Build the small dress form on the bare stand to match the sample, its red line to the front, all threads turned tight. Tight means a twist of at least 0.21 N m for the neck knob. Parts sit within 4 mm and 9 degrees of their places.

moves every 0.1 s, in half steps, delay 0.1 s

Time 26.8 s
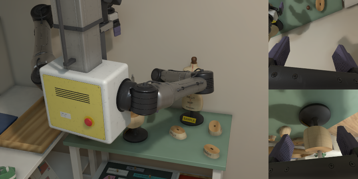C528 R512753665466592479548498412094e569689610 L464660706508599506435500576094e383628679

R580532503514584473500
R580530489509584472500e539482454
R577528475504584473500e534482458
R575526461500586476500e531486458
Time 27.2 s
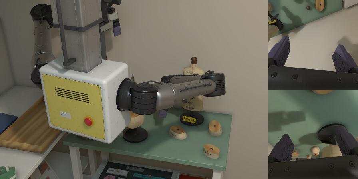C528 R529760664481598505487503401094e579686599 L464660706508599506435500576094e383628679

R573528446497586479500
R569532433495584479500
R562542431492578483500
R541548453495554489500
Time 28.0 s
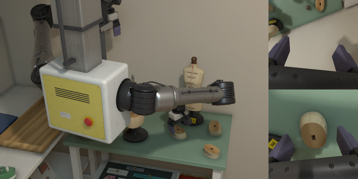C528 R549774647507600505419508443094e587690585 L463660706508599506435500576094e383628679

hold
hold
hold
R503522502
R504542505e490516510
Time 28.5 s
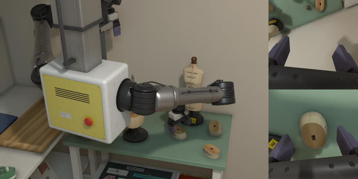C528 R549775647507600505419509442094e587690585 L464660706508599506435500576094e383628679

R502548504
R502540504501500498497
R502526501
hold
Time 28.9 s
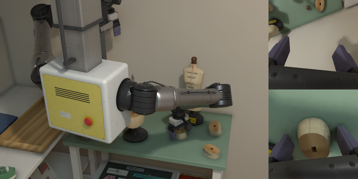C528 R550784648508600505419509442094e585694587 L464660706508599507435500576094e383628680

hold
R501498498500502500497
hold
R500500500500500500497
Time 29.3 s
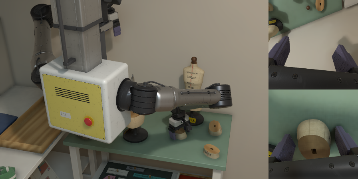C528 R550784647508600505418509443088e584695587 L464660706508599506435500576094e383628680

hold
R500500500500500500497
R500500500
R500500500500500500497
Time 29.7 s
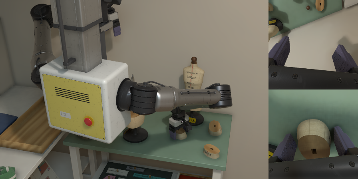C528 R550784648508600505418509443082e584695587 L463660706508599506435500576094e383628680

hold
R500500500500500500497
hold
R500500500500500500497
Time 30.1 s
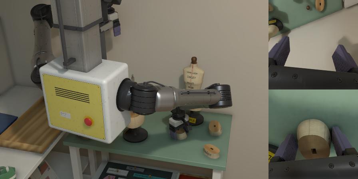C528 R550785648508600505418509443076e584695587 L463660706508599506435500576094e383628680

hold
R500500500500500500497
hold
R500500500500500500497
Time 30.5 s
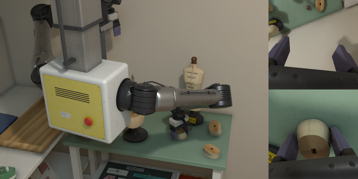C528 R550785648508600505418509443071e584695587 L463660706508599506435500576094e383628680

hold
R500494500
R497462501
R494426501500504500500
